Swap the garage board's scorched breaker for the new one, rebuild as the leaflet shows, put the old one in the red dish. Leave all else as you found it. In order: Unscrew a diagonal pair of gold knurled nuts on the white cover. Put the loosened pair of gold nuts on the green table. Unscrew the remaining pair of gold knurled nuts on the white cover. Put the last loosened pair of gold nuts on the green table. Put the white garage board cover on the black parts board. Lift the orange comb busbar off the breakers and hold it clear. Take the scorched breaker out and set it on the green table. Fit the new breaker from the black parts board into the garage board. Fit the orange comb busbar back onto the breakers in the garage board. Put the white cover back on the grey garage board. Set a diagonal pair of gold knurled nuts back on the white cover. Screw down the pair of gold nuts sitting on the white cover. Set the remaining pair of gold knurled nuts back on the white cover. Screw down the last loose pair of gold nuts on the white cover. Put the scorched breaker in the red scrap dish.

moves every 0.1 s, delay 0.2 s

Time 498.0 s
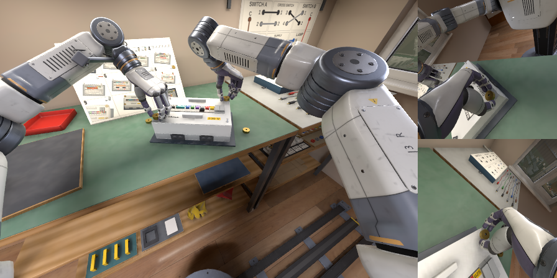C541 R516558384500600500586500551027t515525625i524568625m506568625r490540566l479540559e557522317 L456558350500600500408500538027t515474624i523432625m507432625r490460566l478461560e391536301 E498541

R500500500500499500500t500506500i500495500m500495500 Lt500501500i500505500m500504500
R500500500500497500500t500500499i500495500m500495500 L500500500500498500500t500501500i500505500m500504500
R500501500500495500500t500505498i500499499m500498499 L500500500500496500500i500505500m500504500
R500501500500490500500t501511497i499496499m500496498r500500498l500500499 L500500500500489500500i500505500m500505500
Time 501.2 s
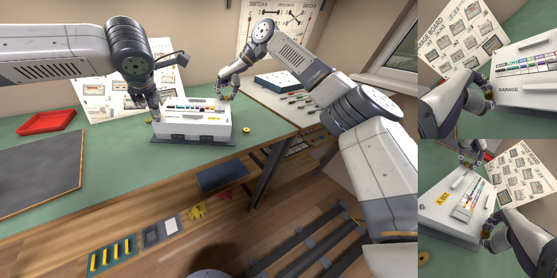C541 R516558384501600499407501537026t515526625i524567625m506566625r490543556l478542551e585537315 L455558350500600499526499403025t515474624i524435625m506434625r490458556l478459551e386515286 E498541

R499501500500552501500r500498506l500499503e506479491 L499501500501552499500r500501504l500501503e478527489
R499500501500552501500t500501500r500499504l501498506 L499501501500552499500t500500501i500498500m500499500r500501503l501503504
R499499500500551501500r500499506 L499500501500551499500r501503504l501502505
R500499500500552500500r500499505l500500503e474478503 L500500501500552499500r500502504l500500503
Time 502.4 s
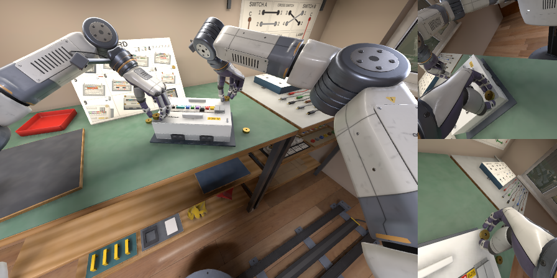C541 R516558384500600501584500555027t515526625i524568625m506568625r490540566l479539559e557521316 L456558350500600499406501535027t515474625i524432625m506432625r490460565l479461559e391536300 E498541

hold
Rt500503500i500498500m500499500 Lt500497500i500502500m500502500
Rt500506500i500496500m500496500 L499501501500499500500t500494500i500505500m500505500
R500500500500499500500i500495500 L500500500500498500500
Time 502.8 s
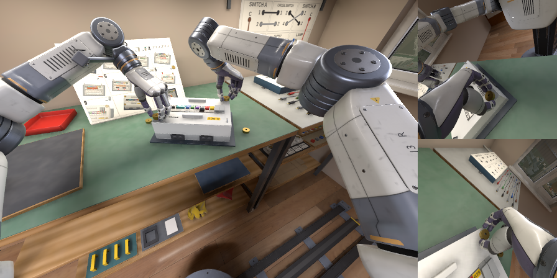C541 R516558384500600500586500552027t515526625i524568625m506568625r490540566l479539559e557521316 L456558350500600500408500539027t515474625i524433625m506432625r490460566l479461559e391536301 E498541

R500500500500498500500t500500499i500495500m500496500 L500500500500497500500t500500499i500505500m500505500
R501500500500496500500t500499499i500495500m500496500 L501500500500497500500i500505500m500499500
R501500500500491500500t500507498i500499499m500499499 L500500500500492500500t501495499i500501500m500501500e494497495
R500500500500484500500t500514497i499497499m500498499r500500497l500500498 L500500500500484500500t501488498i499502499m500503499r500500499l500500499
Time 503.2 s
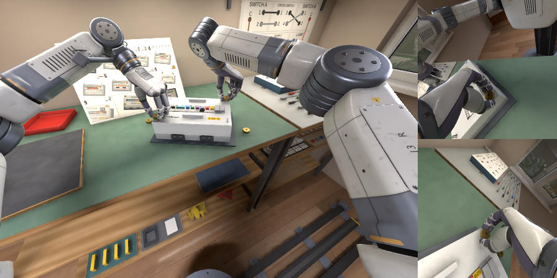C541 R516558384500600500585500553021t515528625i524563626m506564625r490540566l479539559e558521316 L455558350500600500407500536021t515473625i524437626m506437626r490460566l479461559e391536300 E498541

R500500500500470500500t501520495i499495498m500496498e531496495 L499500500500469500500t501484497i499504498m500506498r500500497l500500497
R501500500500453500500t501518495m500495498r500500497l501500497 L500500500500453501500t502486497
R502500500500444500500t501516496i499493498m500494498r500500497l501500497 L501500500500444501500i499506498r500500497e471488466
R501500501500444500500r500500497 L501500500501444500500t503486496i498507498m499507497r500500497l501499498
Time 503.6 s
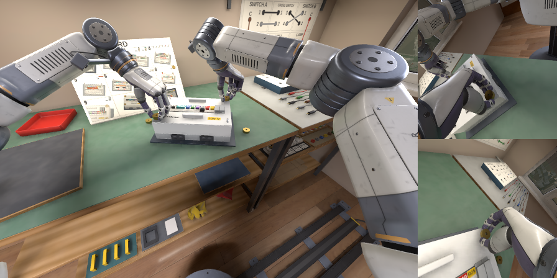C541 R516558384500600500563500578018t515530624i524563625m506564625r490540564l479539558e570520314 L455558350500600499400500504018t514470624i524437625m506436625r490460564l479461557e383535293 E498541

R501500501500445500500r500500497l500500498 L501500500501446499500t503483495i498508498m499508497l501499498e486477473
R501500501500446501500r500500497l500500498 L501500500500447499500r500500497l501499498
R501500501500447501500 L501500500500447500500l500500498
R501500501500447501500r500501497l500501498e511521501 L500500500500447500500r500499497l500500498e512471498
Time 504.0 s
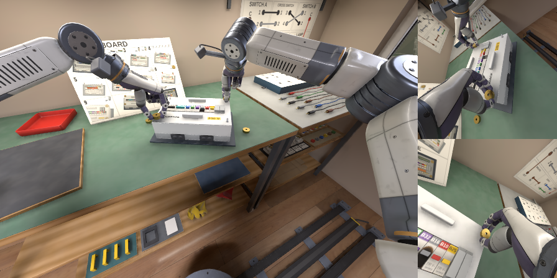C541 R516558384501600500489500599018t516531624i524563625m506564625r491540560l479539555e587528312 L455558350500600500427500432018t514470625i524437625m506437625r490460561l479460555e376526282 E498541

R500500501500447501500 L500500500500446500500
R500500501500448501500 L500500501500447500500t503484495i499508497r500499498l500499498
R500500501500448500500r499501499l500501499 L500500501500447501500e535469516
R500500501500451500500 L500500501500451501500
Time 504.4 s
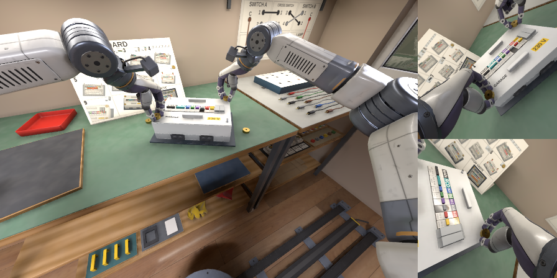C541 R516558384500600500424500565018t516531625i524564625m506564625r491541557l479540552e587536314 L455558350501600500493500400018t514470624i524437626m506437625r490459558l479460553e383515283 E498541

R499500501500457501500 L500500500499457501500r499499499e538474514
R499500501500462500500m500493497r500501499l500501499 L500500500499462500500
R499500500500468500500 L500499500499468501500e531484510
R499500500499482499500 L500500500500482501500
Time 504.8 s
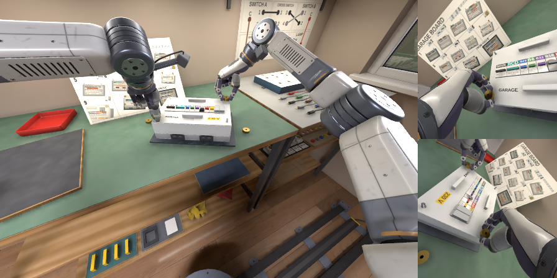C541 R516558384499600500400499505018t517531625i524564625m506564625r490541557l478541552e572537319 L455558350501600500555500417018t514470624i524437625m506437625r490458557l478459551e398505289 E498541

L500499500500494500500
R499500499500499499500
Rt498515495r500501500
hold
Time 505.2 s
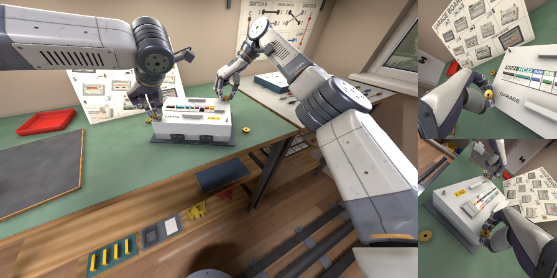C541 R516558384500600500402500483018t517531625i524564625m506563625r490542556l478542551e564535320 L455558350500600500573500431018t514470624i524437625m506437625r490458556l478459551e402502290 E498541

hold
hold
hold
hold
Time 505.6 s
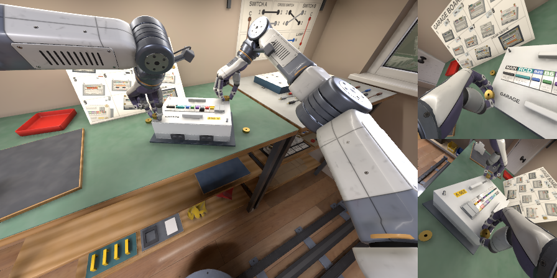C541 R516558384500600500402500482018t515530624i524563625m506563625r490543556l478542551e564535320 L455558350500600500572500431018t514470624i524437625m506437625r490458556l478459551e402502290 E498541

hold
R500500500500503500500t500509498i499496499m500496499 L500499500500503500500t501490498i499505499m500505498
R500500500500509500500t500502500i500499500m500499500 L500499500500509500500t500498500i500501500m500501500
R500500500500522500500t500498500i500502500m500502500 L500499500500522500500t500502500i500498500m500498500
R500501501500535500500t500497500i500504500m500504500 L500500500500535500500t500503500i500496500m500496500
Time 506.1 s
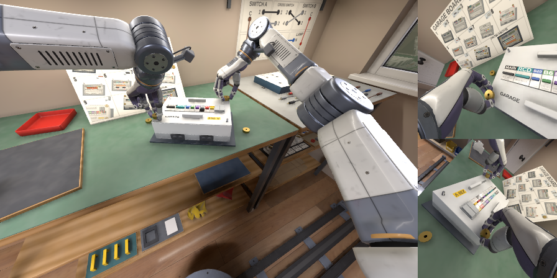C541 R516558384500600500401500486018t515530625i524563625m506564625r490543556l478542551e565536320 L455558350500600500570500429018t515470625i524437625m506437625r490458556l478459551e402503290 E498541

R500501500500544500500t501497500i500504500 L500500500500544500500t500503500m500496500e463518483
R500500500500550500500 L499501499500549500500
R500499499500553501500t500498500r500499502l500499502e533487485 L499500499500553500500m500499500
R499500499501554501500r500499504l501498503 L499500499500554499500r500501503l500501502
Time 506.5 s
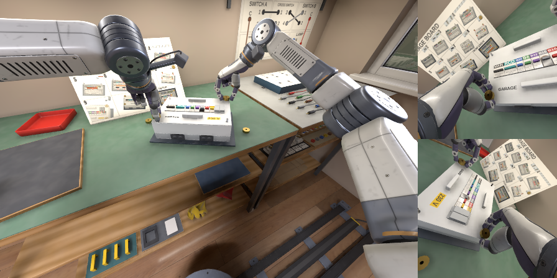C541 R516558384501600500411501545026t515526625i524568626m506567625r490543556l478542551e584538315 L455558350500600499517500402026t515474625i524433625m506433626r490458556l478459551e387510284 E498541

R499500499500554501500l501498506 L500500500500554499500r500501504l501503503
R499500500500554500500r500499506l500499503 L500501501500553499500i500499500m501500500r501503505l501502505
R499499501500553500500 L499501501500552499500r500501506e493532509
R499500500500552500500r500499504l500500502e472476503 L499501501500552499500
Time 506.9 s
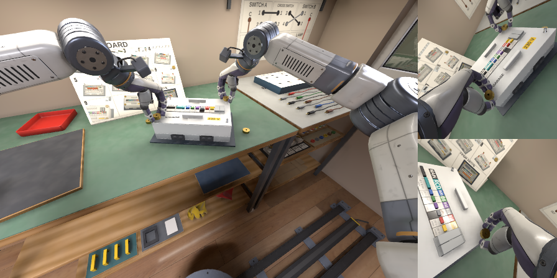C541 R516558384500600500466500594028t515525625i524568626m506568625r490542561l479540556e588531312 L456558350499600500445499417027t515474625i524433625m506432626r490460560l479461555e377523281 E498541

R500500500500553500500r500499503 L499501501500553499500r500499503l500500502
R500499500500553500500r500500502 L500500500500554500500
R500500500500554500500r500500501l500500502 L501500500500554500500r500500502l500500502
R500500500499555500500e444494508 L501501500500554500500e531506533
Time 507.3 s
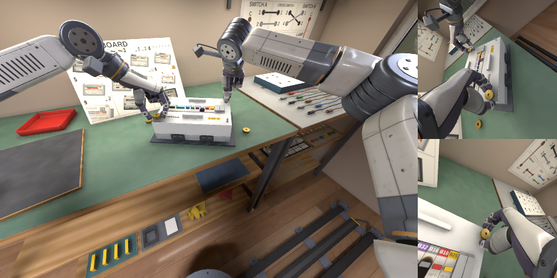C541 R516558384500600500530500595028t515525625i524568626m506568625r490540565l478540557e580524313 L455558350500600499405500467027t515474625i524432625m507432626r490460565l479461557e378531286 E498541

R499500500499547500500 L501501501500547500500r500500501
R499500499500526499500t500501500l501499501 L500500500501527500500l500500501
R500501498500509499500 L500500500500509500500
L500499499
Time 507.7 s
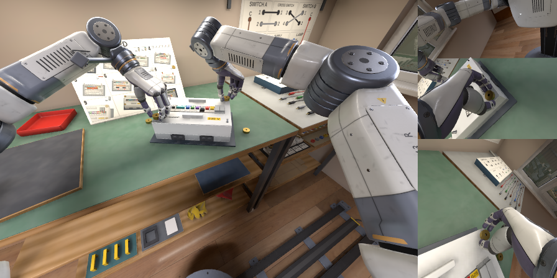C541 R516558384500600501585500553028t515525625i524568626m506568625r490540566l478540559e557522316 L456558350500600500407501537027t515474625i524432625m507432626r490460566l478461559e391535300 E498541

R499500499499500500500
hold
hold
Rt500505500i500496500m500497500 Lt500494500i500504500m500504500
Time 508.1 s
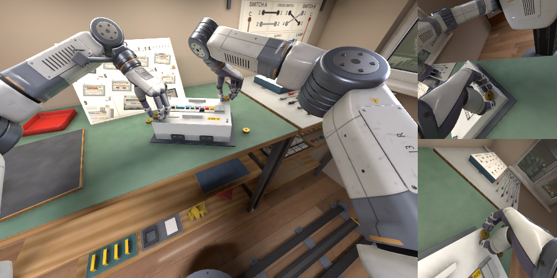C541 R516558384500600500586500552027t515526625i524568626m506568625r490540566l479539560e557522317 L455558350500600499408501538027t515474625i524432625m507432626r490460566l478461560e391535300 E498541

R500500500500499500500t500506500i500494500m500495500 L500500500500499500500t500493500i500506500m500506500
R500500501500497500500t500506500i500494500 L500500500500497500500t500496500
R501500501500495500500t500501499i499494499m500495500 L500500500500495500500t500499499i499506500
R501500500500489500500t501505498i499497499m500499499 L501500500500489500500i499506500m500501499
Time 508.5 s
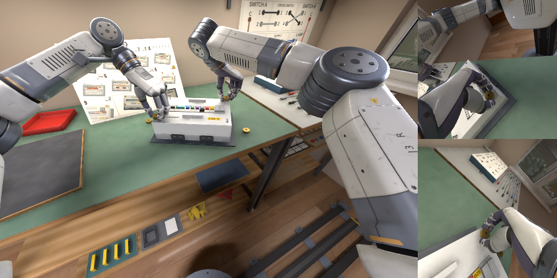C541 R516558384500600500585500553020t515529625i524564626m506564625r490540566l479539560e557522317 L455558350500600499407501536020t514472625i524437626m507436626r490460566l478461560e391535300 E498541

R500499500500481500500t501512497i499496499m500497499r500500499l500501498 L500500501500480500500t501494499i499501500m500502499
R500498500500464501500t501519495i499494498m500496498r500500497l500500497 L499499500501464501500t502487497i499502498m500504498r500500499l501500499e476494477
R500498500500450501500t501519495i499492498m500494498e550502492 L499498500501450501500t502483496i499505498m499507498r500500497l501500497
R501497500500443500500i499492497r500500497l501500497 L500498500500443500500i499508497
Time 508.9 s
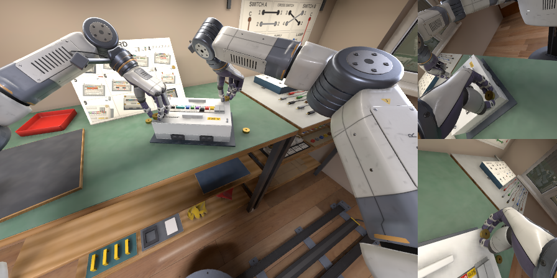C541 R516558384500600499566500575018t515530625i524563626m506563625r490540565l479539558e566522316 L455558350499600500400500508019t514471625i524437626m507436626r490460566l478461559e385535295 E498541

R501497500500444500500r500500497 L501497500500444499500t502484495i499510497m499509496r500500497l501500497e480483470
R501497501500445501500t500517495m500493497l501501498 L501497500501445499500t502482495i498510497m500510496r500500497l501500497
R501497500500446501500r500500497l500500498 L501497500501447500500m500509496r500500497
R501497500501447501500e519520498 L500498500500448500500r500500497l500500498
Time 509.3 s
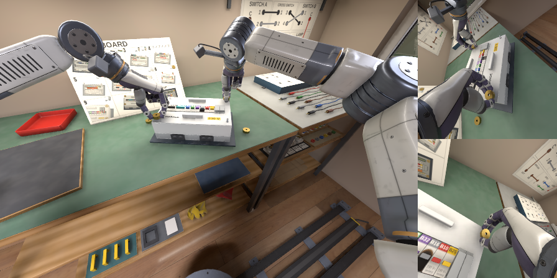C541 R516558384501600499492501600018t516530625i524563625m506563625r491540561l479540555e585527312 L455558350499600499425499434018t514470625i524438626m506437626r490460562l479461556e377528283 E498541

R501497501500448501500r499500497l500500498 L500498500500447500500r500500497l500500498e514471500
R500497501500447501500 L500498500500446500500
R500497501500446501500 L500498500500446500500e530467512
R500497500500446501500r500501499l500501499 L500498500500446500500r499499498l500499499
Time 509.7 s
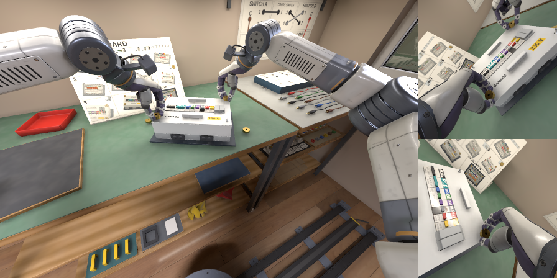C541 R516558384501600499433502575018t516530625i525563625m506563625r490540558l479540553e589533312 L455557350500600499480499402018t514470625i524438626m506437626r491460559l479461553e379520282 E498541

R500497500500452501500 L500497500501452500500
R500497500500459501500 L500498500501459500500e534480514
R500497500500464501500t499516495r500501499l500501499 L500498499500464500500r500499499l500499499
R499497499499473501500 L500497499500473500500
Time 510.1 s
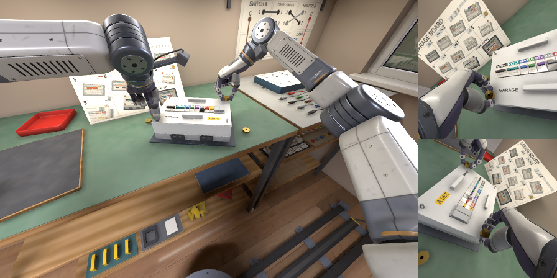C541 R516558384501600500400501507018t516531625i525564625m506563625r490541557l478541552e575538318 L455557350500600500554500416018t514470625i524438626m506437626r490460557l479460552e395507288 E498541

R499497499499486500500
Rr500502499 L500498499500497500500r500498499l500499499
hold
hold
